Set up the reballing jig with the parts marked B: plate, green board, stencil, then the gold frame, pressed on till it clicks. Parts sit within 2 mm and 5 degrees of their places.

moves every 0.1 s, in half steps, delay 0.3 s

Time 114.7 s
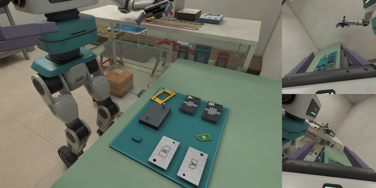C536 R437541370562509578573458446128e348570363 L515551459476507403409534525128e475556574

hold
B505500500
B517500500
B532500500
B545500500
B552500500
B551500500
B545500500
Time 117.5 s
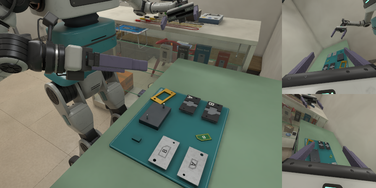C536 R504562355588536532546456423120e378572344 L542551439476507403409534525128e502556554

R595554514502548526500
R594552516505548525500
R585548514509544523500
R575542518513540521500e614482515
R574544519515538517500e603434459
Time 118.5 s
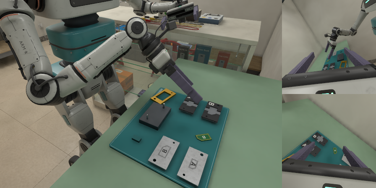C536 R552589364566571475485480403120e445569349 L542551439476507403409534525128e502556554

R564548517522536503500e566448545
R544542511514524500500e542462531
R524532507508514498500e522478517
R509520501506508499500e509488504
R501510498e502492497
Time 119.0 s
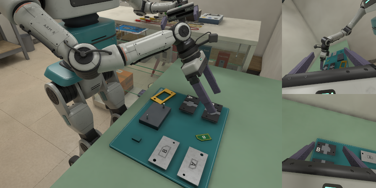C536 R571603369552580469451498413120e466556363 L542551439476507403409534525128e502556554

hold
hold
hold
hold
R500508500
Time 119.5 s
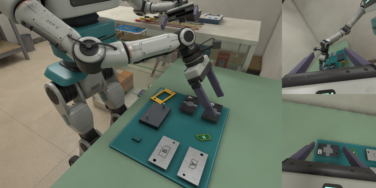C536 R572605369551580469448500414120e467554363 L542551439476507403409534525128e502556554

R500516500e501496496
R500526500e502492494
R501528498e502490494
R500522500e502494497
R500514500500498500500e501496496
hold
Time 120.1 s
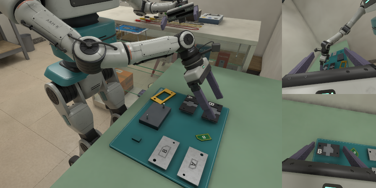C536 R572610369551580469448500414120e468553362 L542551439476507403409534525128e502556554

hold
R500500500
R500500500500500500476
hold
hold
hold
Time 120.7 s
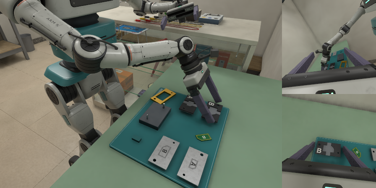C536 R572612369551580470449500414120e468553362 L542551439476507403409534525128e502556554

hold
hold
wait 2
R500490500500500500490
R500478500e504482491
R494464498e505470479
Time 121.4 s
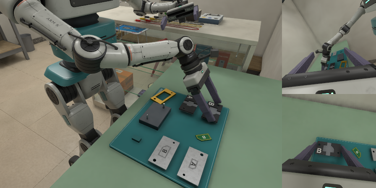C536 R572612369552580470449500414103e468553362 L542551439476507403409534525128e502556554

R484456499e496474471
R459460496
R434468494
R407482490
R387496488
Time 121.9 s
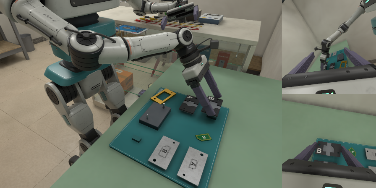C536 R567603369552580470449500414103e466548355 L542551439476507403409534525128e502556554

R377502489
R379502490
R386506490
R396508489
R418510492
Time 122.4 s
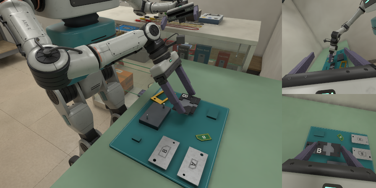C536 R537601366552580470449501414103e446552336 L542551439476507403409534525128e502556554

R446512494
R475510497
R493508500
hold
hold
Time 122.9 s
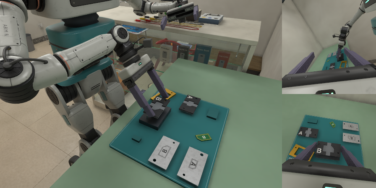C536 R519603364552580470449500414103e433554330 L542551439476507403409534525128e502556554

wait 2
R500502500
R500506500500498500500
R500508500
R500510500
R500510500
R500510500
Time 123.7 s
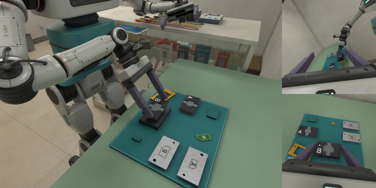C536 R518604365552580470450500414103e432554330 L542551439476507403409534525128e502556554

R500510500
R500510500
R500510500
R500510500
R500510500
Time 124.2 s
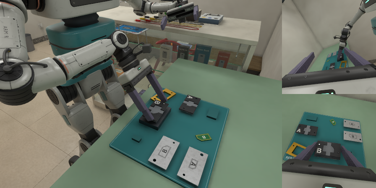C536 R518607364552580470450500414103e432556330 L542551439476507403409534525128e502556554

R500508500
R500506500
R500504500
hold
hold
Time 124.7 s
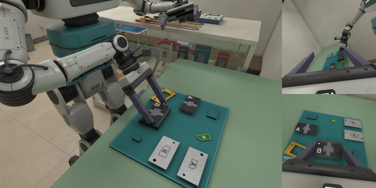C536 R518610364552580470450500414103e431557331 L542551439476507403409534525128e502556554

R500502500500500500514
hold
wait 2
R500502500
hold
hold
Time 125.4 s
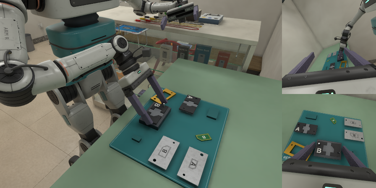C536 R518610364552580470450500414117e431557331 L542551439476507403409534525128e502556554

hold
R500490500e507490497
R501478498500500500460
R508466496500496500460
R520458489500490500460
R540464477500480500460
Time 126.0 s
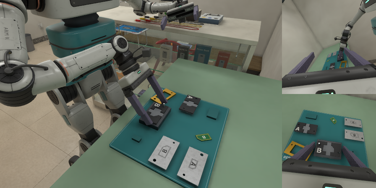C536 R518609365552580470450500413117e431556331 L542551439476507403409534525128e502556554

R562476462501470503460
R582490452501458503468
R593498445502450501500
R596504442502448501500
R593506442501450498500
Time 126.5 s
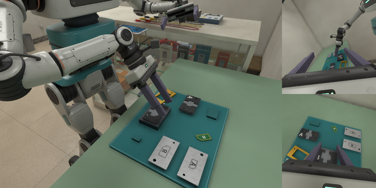C536 R527601359555581478463499407053e432549327 L542551439476507403409534525128e502556554

R579512452499460497500
R558522465499470497500
R532532481500482500500
R513536492500492500500
R504526498
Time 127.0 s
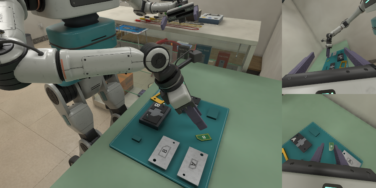C536 R553602343558581506510500400042e441543329 L542551439476507403409534525128e502556554

R500514500
hold
hold
hold
hold
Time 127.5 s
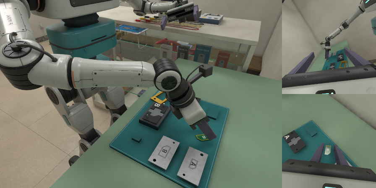C536 R556608341558581510516500401042e443545331 L542551439476507403409534525128e502556554

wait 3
R499508502
R499514502
R499522502
R500526500
R500520500
R500512500
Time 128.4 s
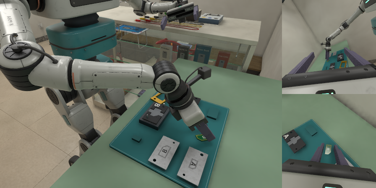C536 R556611341558581509516500401042e443546331 L542551439476507403409534525128e502556554

hold
hold
R500502500500500500480
hold
hold
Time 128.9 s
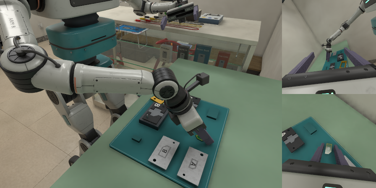C536 R556614341558581509516500401042e443548332 L542551439476507403409534525128e502556554

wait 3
R502502501500500500495
hold
hold
R500494500
R499482502
R499462502500498500500
R492448504500494500500
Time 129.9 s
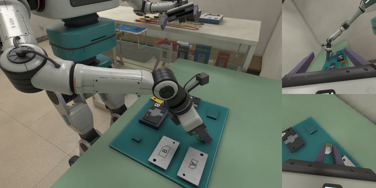C536 R556614341558581509516500401025e443548332 L542551439476507403409534525128e502556554

R476450517500482500500
R455460534502468501500
R427476550502452501500
R405490564500438500500e443494473
R394498573502430501500
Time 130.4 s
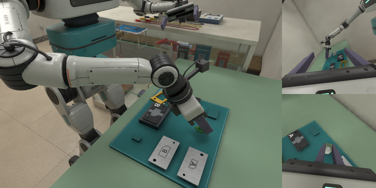C536 R552603344557581515526500403025e438543327 L542551439476507403409534525128e502556554

R393502572502430501500
R407512562502440501500
R427518547502454501500
R456524528502470501500
R479526513502486501500
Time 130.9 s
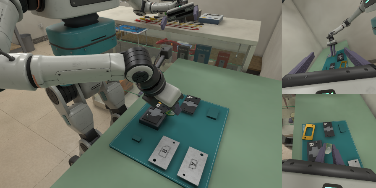C536 R528601360542581541571499430025e426543323 L542551439476507403409534525128e502556554

R491520506
R499510502
hold
hold
hold
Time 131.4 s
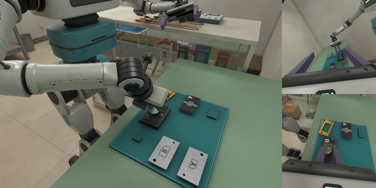C536 R517607368530581551586500449025e423546323 L542551439476507403409534525128e502556554

hold
R502502501
R502504501
R500506500
R500506500
R500506500
R500506500
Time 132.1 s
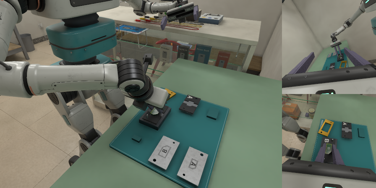C536 R517608368530581551586500449025e423546323 L542551439476507403409534525128e502556554

R500506500
R500504500
hold
hold
R500502500500500500511
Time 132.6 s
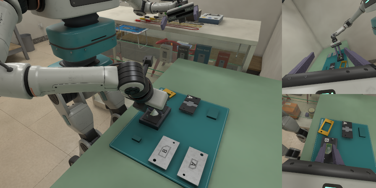C536 R517609368530581551586500449025e423547323 L542551439476507403409534525128e502556554

hold
hold
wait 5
R501494498
R501482498500500500536
R502466497500506500500
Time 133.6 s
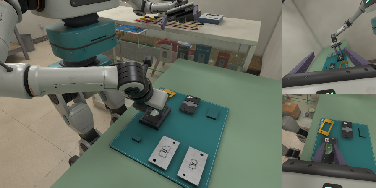C536 R517609368530581551586500449036e423547323 L542551439476507403409534525128e502556554

R503460492500516500500
R507466483498534499500
R510476475499550502500
R513488467499564502500
R514498461499574502500
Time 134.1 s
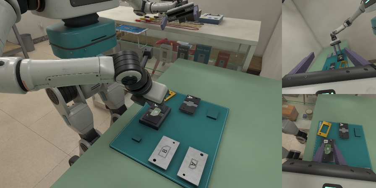C536 R518602366535581547581500441047e421544322 L542551439476507403409534525128e502556554

R511502459500576500500
R509502458500576500500
R508500457502578501500
R508500457502578501500
R506500456499578502500
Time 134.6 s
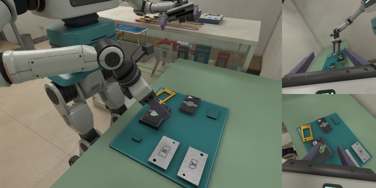C536 R521600355556582512521500402072e413542320 L542551439476507403409534525128e502556554

R504502459499578502500
R502500458500578500500e562520523
R499502458502578501500e567514526
R497502459501578503500
R496500463499578502500e574502534
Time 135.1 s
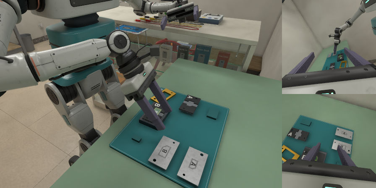C536 R522600343549582471449500414072e425549324 L542551439476507403409534525128e502556554

R494502467500578500500e575472525
R494500467500576500500e575450522
R494500467502576501500e572442525
R493500468502576501500e568450532
R493500471500576500500e561464539
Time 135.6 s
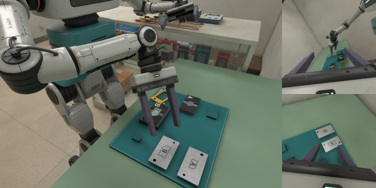C536 R521601333516583447404500471072e445545332 L542551439476507403409534525128e502556554

R494504474501572498500e551484542
R495512479501560498500e539502542
R496524485500546500500e533506540
R498530492500528500500e521508529
R499528494498512499500e509514516
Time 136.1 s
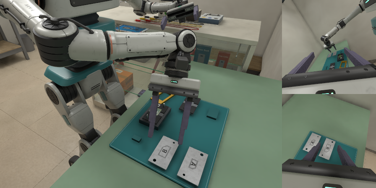C536 R519602326479584450408500539072e461537343 L542551439476507403409534525128e502556554

R499522497
R501514498
hold
hold
hold
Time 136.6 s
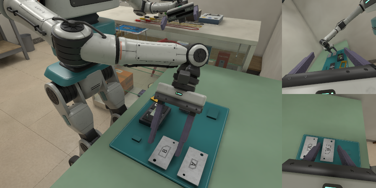C536 R519608324472584453414500551072e464540347 L542551439476507403409534525128e502556554

R500504500
R500510500
R500518500
R500520500
R500514500
R502508501
